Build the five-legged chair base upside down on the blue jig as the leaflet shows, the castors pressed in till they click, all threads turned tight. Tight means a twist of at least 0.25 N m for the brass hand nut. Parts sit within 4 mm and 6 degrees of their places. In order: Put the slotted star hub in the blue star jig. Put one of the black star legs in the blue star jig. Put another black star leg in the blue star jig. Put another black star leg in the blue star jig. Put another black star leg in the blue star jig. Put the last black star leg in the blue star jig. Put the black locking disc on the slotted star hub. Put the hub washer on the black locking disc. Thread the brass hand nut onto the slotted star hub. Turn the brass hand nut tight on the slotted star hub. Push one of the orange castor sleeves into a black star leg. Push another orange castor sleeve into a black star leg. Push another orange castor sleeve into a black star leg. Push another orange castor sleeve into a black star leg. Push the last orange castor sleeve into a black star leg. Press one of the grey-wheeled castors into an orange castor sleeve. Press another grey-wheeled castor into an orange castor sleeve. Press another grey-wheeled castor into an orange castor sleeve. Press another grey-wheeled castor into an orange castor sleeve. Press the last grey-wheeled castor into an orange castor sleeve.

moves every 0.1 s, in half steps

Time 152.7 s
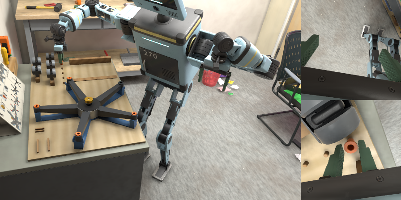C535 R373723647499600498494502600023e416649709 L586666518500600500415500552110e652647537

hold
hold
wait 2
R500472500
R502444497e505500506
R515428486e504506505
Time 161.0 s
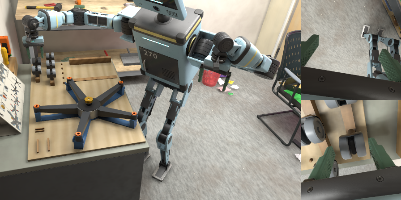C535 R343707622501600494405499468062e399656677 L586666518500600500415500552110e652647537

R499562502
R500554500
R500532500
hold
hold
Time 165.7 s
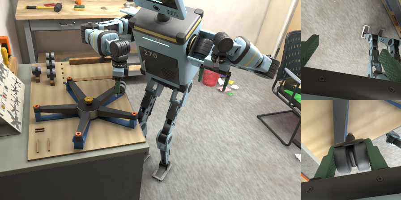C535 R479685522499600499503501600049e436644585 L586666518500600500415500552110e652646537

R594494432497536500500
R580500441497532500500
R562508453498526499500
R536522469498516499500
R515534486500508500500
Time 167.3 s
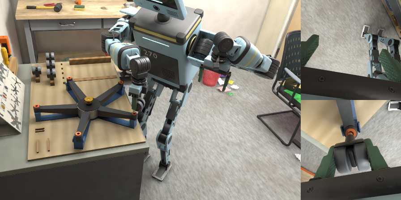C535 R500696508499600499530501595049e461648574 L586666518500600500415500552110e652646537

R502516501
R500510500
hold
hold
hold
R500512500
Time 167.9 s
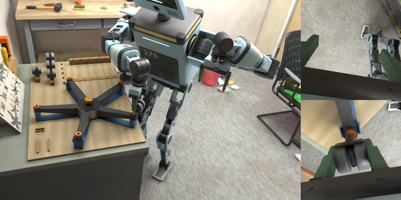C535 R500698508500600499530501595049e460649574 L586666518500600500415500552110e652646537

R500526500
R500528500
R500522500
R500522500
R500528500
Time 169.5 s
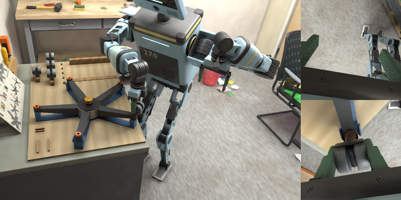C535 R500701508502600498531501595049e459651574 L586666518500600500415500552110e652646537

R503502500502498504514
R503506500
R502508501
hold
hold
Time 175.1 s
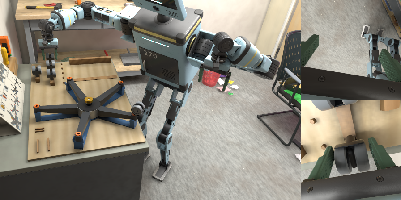C535 R357717641500600493405498468063e409653700 L586666518500600500415500552110e652647537

R500500500500500500460
R500500500500500500460
R500500500500500500490
R500500500500500500490
R500500500500500500490
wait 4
R500472500
R502442497
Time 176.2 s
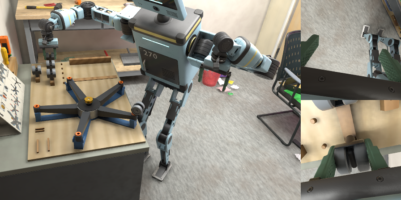C535 R357715641501600493405498468048e409652700 L586666518500600500415500552110e652647536

R513422492500502500500
R529418483500506500500
R556436466500514500500
R582462453501520498500
R599478442501522498500
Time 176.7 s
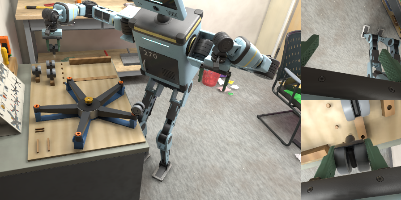C535 R369697634500600494403498478048e410651702 L586666518500600500415500552110e652647536

R604484439501524498500
R608488437501526498500
R608488437501526498500
R608486437501526498500
R608486437501526498500
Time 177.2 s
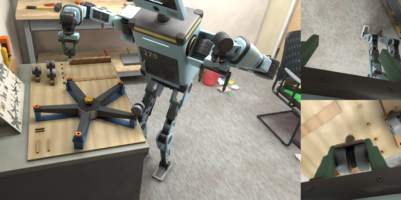C535 R399693617499600495400499501048e406652695 L586666518500600500415500552110e652647536

R609488435501526498500e467504428 Le500502500
R608488434500524497500
R610484433501526498500
R609488435501526498500
R608486434500524500500
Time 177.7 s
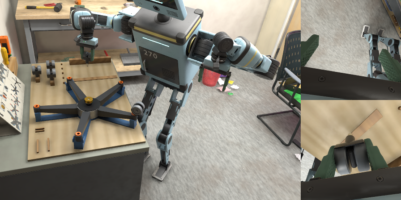C535 R428690599499600496403500525048e397653669 L586666518500600500415500552110e652647536

R608486434501524498500e489486365
R607488438501526498500
R611488443500526500500
R613486450498524499500
R613486457500524497500
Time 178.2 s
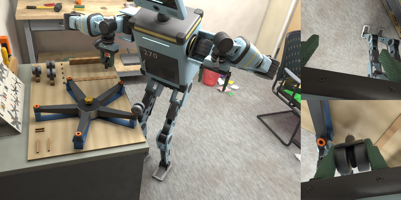C535 R458686583498600497412500547048e400648631 L586666518500600500415500552110e652647536

R598494468501522498500e545476395
R578504476500518500500e538482422
R548520484e526500452
R525532493500504497500
R508524499501502498500
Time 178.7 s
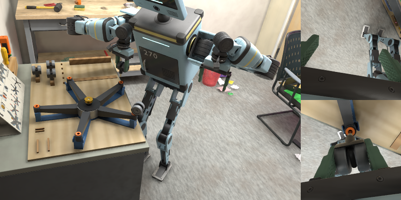C535 R477689577499600498419500558048e409647612 L586666518500600500415500552110e652647536

hold
hold
R500512500
R500526503501500498500
R500530503
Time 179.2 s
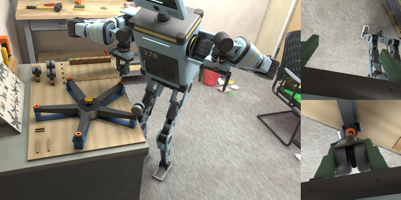C535 R477693578499600499419500558048e409649611 L586666518500600500415500552110e652647536

R500526503
R500522503
R500518503
R500510500
hold
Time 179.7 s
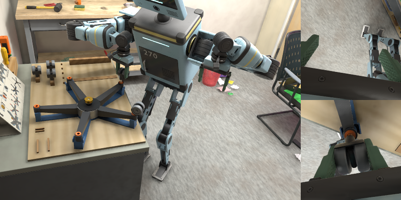C535 R477699578500600499419500558048e408653612 L586666518500600500415500552110e652647536

hold
R500512500
R500526500
R500526500
R500520500
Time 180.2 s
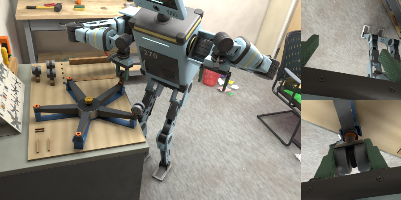C535 R477702578500600499419500558048e408655612 L586666518500600500415500552110e652647536

R500524500
R500530500501500498500
R502530501
hold
R500520503
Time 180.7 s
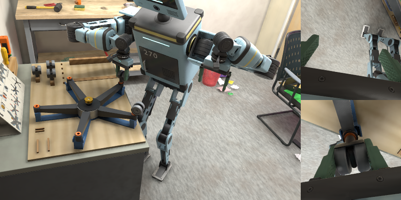C535 R477702578500600499419500558049e408655612 L586666518500600500415500552110e652647536

R499510502
R499500502
R499492502
R500490503
hold
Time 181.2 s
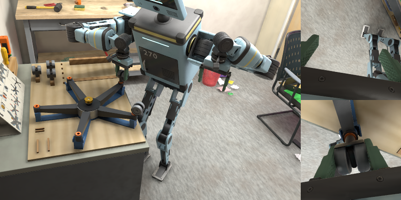C535 R477702578501600500419501558048e408655612 L586666518500600500415500552110e652647536

R500492503
hold
hold
R502500501499500502514
R502506501
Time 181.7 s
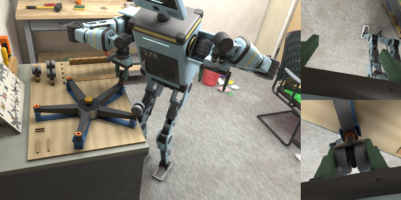C535 R477702578501600500419501558051e408655612 L586666518500600500415500552110e652647536

hold
R500502500
hold
hold
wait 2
R500474500
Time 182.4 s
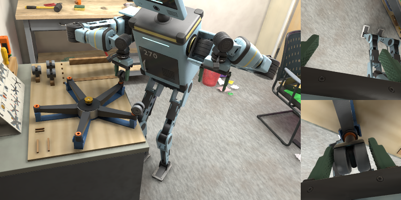C535 R477702578500600500419500558062e408656612 L586666518500600500415500552110e652647536

R500442500
R496418502e499444504
R485410504500498500500
R460430511500490500500
R432462523500484500500
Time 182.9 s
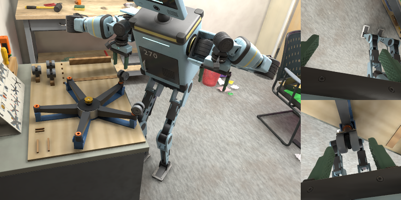C535 R473683580500600499417501555062e406644616 L586666518500600500415500552110e652647537

R404492533498478499500
R388512538498474499500
R381520541500472500500
R382520542499470502500
R384520541499470502500
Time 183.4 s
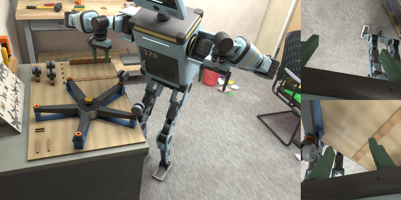C535 R443685590501600497406502533062e396651649 L586666518500600500415500552110e652647537

R382520539499470502500
R381520541499472502500
R381520541499472502500
R382518539499470502500
R384518541499470502500
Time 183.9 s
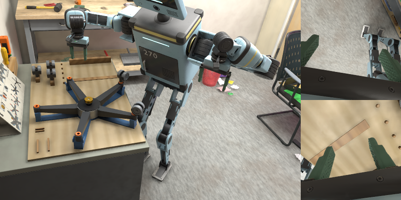C535 R410690601501600496400502506062e399654677 L586666518499600500415500552110e652647537

R384520541497470500500
R382520539497470500500
R383520538499472502500
R386520537499472502500
R404522533499474502500
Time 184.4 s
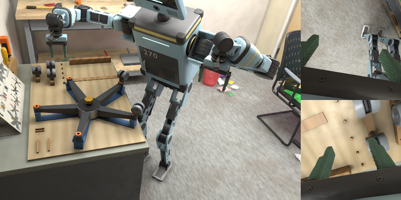C535 R378695612502600495402501479062e402654686 L586666518500600500415500552110e652647537

R421526525499480502500
R450534516499488502500
R477538506499494502500
R492526501
R498508499
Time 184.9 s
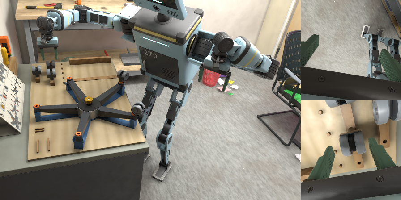C535 R366703616502600494405500469062e402655686 L586666518500600500415500552110e652647536

hold
hold
hold
R500528497499498502500
R500556497498496503500
R500564500
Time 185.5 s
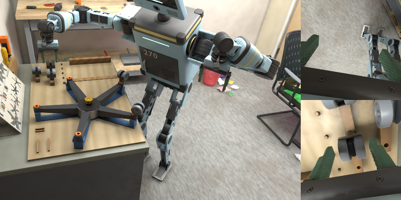C535 R366709616501600493405499468062e402656687 L586666518500600500415500552110e652647536

R500554500
R500530500
hold
R502500501
R502500501500500500460
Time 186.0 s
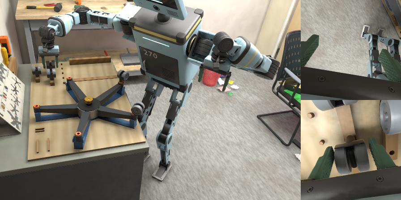C535 R366717616500600493405498468062e402657687 L586666518500600500415500552110e652647536

R500502500500500500460
R498502499500500500460
R500500500500500500490
R500500500500500500490
R500500500500500500490
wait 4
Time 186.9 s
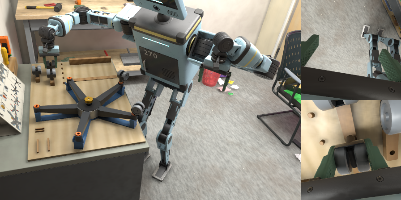C535 R366717616501600493405498468049e402657687 L586666518500600500415500552110e652647536

R498474499
R500446497
R502416494500496500500
R506404487499486502500
R519420469500460503500
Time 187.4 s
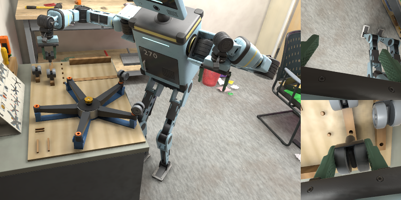C535 R367698614500600493409497460049e402655686 L586666518500600500415500552110e652647536

R530448450503436502500
R538470436502422504500
R541482431502416504500e485502445
R543488432502414504500
R540486433500412503500
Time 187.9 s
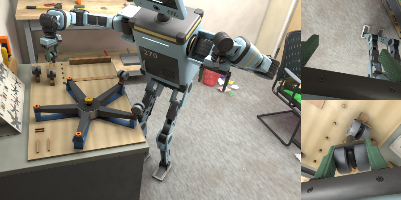C535 R378691596500600495463496407049e398656672 L586666518500600500415500552110e652647536

R540488433502414501500
R541486431502414501500
R543486432502412504500
R542488434502414504500
R540488433502414501500e501488432
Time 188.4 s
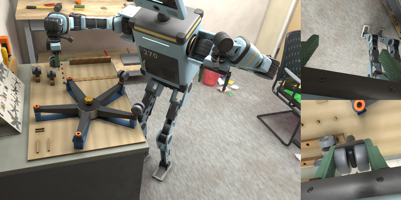C535 R389688578500600498544498410049e396657653 L586666518500600500415500552110e652647536

R540488433502414501500e503474436
R543486432502414501500e506468439
R542488434502414501500e510472436
R535492439502422501500
R531502449502434501500
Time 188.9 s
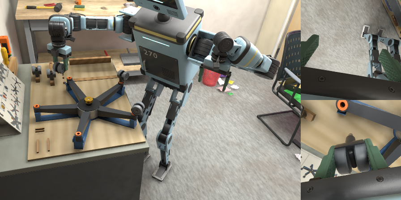C535 R400685560500600500594500467049e398651636 L586666518500600500415500552110e652647537

R521520466500454500500
R510532485500478500500
R503524495500492500500
R501508498
hold
hold
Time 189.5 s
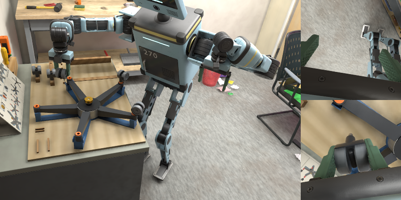C535 R402690556499600500599500483049e400653631 L586666518500600500415500552110e652647537

B501501501
B505505502
B511511505
B517516508
B522521511
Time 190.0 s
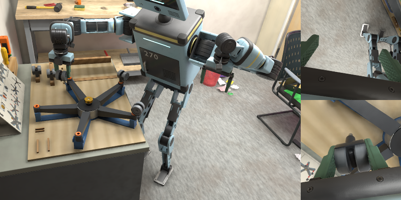C535 R404690549500600500599500484049e401653624 L589666513500600499414500551110e654647532

B526526513
B530529514
B533532515
B535535517
B536536518
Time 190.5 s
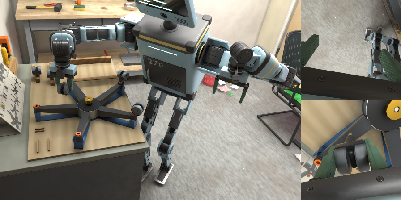C535 R415690518500600500599500490049e407653593 L601666493500600500411500546110e665647516

B537536518
B537536517
B535534517
B532532516
B530530515
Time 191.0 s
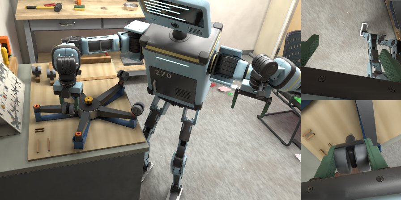C535 R429690483499600500600501496049e417653557 L617666470500600500408500540110e679647498

B526526513
B522521510
B517516508
B511511506
B505505503
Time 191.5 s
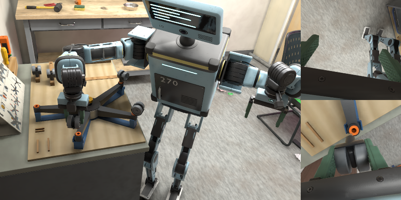C535 R438690464499600500600501500049e423653537 L626666458500600500407500537110e688647488

hold
hold
hold
hold
R501502498
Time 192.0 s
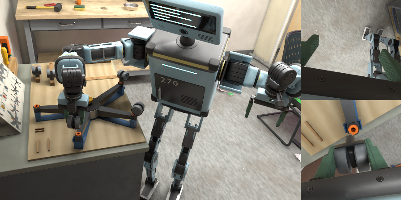C535 R438690464500600500600500500049e423653537 L626666458500600500407500536110e688647488

R504512501502500501500
R505524503503500500500
R508528503504498501500
R508526503504498501500
R504520501
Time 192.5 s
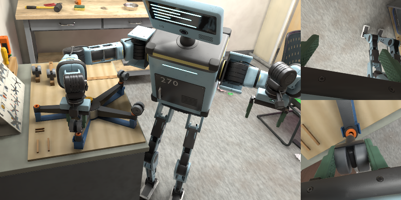C535 R440696464499600503600501501049e423655536 L626666458500600500407500536110e688647488

R500516500
R499510502
hold
hold
hold
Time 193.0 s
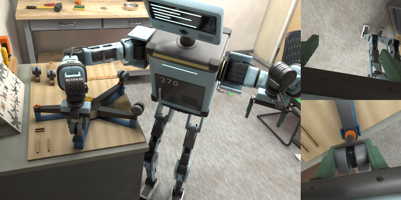C535 R440698464499600503600501501049e423656537 L626666458500600500407500536110e688647488

R500512500
R500526500
R500528500
R500520500
R500524500
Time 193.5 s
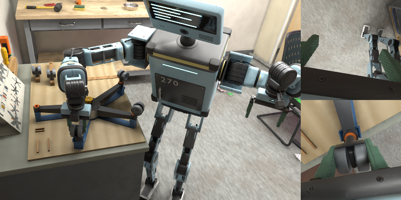C535 R440702464499600502600501501049e423658537 L627666458500600500407500536110e688647488

R500530500
R500530500
hold
R500520500
R500510500
R498500499
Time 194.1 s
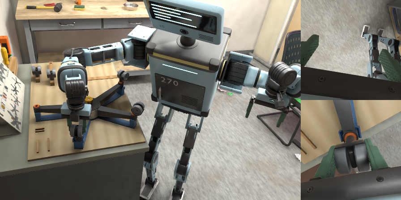C535 R440702464499600501600501501049e423658538 L627666458500600500407500536110e688647488

R498492499
R498490499
R500490500
hold
hold
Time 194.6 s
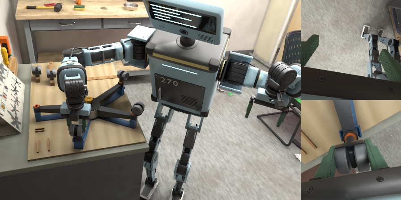C535 R440702464500600501600500500049e423658538 L626666458500600500407500536110e688647488

R501500498504498501514
R501504498
R503504500
hold
R499502502
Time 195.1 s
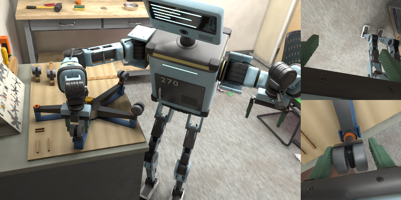C535 R440702464499600503600500501063e423658537 L627666458500600500407500536110e688647488

hold
hold
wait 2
R500472500
R500442500
R498416503500502500500e500452500
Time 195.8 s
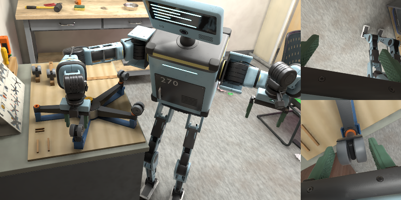C535 R440694464499600503600500501063e423656536 L626666458500600500407500536110e688647488

R492408511500508500500e498442506
R476426534500522500500e488466528
R460460560500538500500
R443490585499552502500
R433504599497560500500
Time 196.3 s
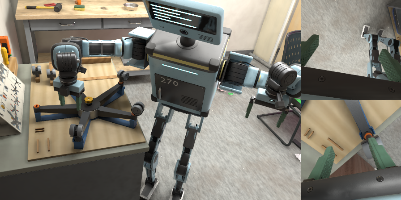C535 R430681480500600502595501469063e419649548 L626666458500600500407500536110e688647488

R429514604498562499500
R429514604498564499500
R430514603500564500500
R432514604500564500500
R432514604498562499500
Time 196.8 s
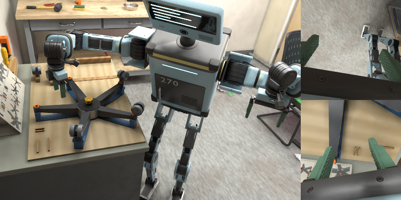C535 R410685508501600500559499420063e414651579 L626666458500600500407500536110e688647488

R430514603498562499500
R429514604500564500500
R430514603500564500500
R430512603498564499500
R432514604498562499500
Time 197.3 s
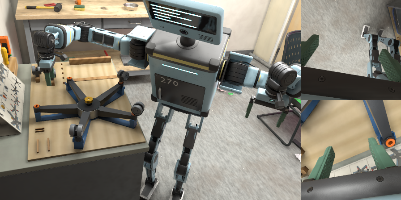C535 R391689537502600497502497400063e420651605 L627666458500600500407500536110e688647488

R431514605498562499500e527502563
R430514603500562497500e524506549
R430514603500564497500
R432514604501564498500
R431512605501564498500
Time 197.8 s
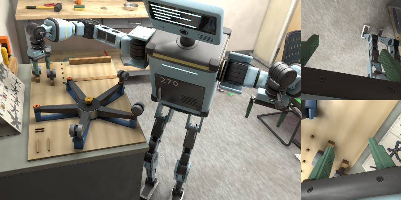C535 R372693566503600495444497417063e427651618 L627666458500600500407500536110e688647488

R430512603500562497500
R430514603500562497500e500504503
R433514599501562498500e496508492
R441518584501554498500
R453522567501542498500
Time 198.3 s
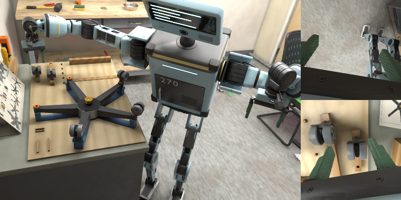C535 R354697592504600492409500459063e426651618 L626666458500600500407500536110e688647488

R469528541500526500500
R485538521502512501500
R494526505
hold
hold
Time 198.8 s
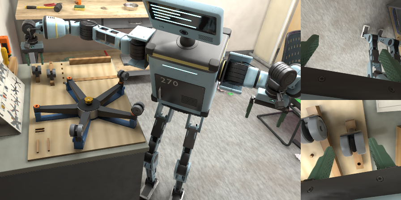C535 R351703596503600493405500468063e425652615 L627666458500600500407500536110e688647488

hold
R498530499500500503500
R498558499501500506500
R500564500
R502554501
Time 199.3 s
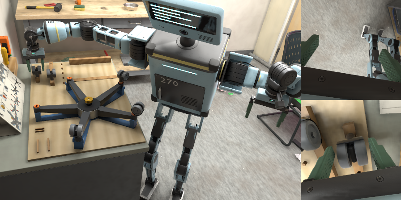C535 R351714596500600493405498468063e426652617 L626666458500600500407500536110e688647488

R500532500
hold
R500500500
R500500500500500500460
R500500500500500500460
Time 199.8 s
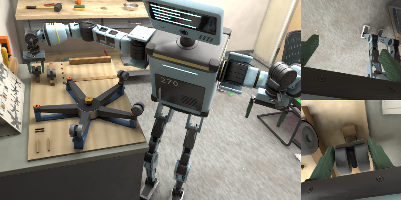C535 R351717596500600493405498468051e425653616 L627666458500600500407500536110e688647488

R500500500500500500460
R500500500500500500490
R500500500500500500490
R500500500500500500490
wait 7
R499500502
hold
hold
R500474500
R501444498e506498509
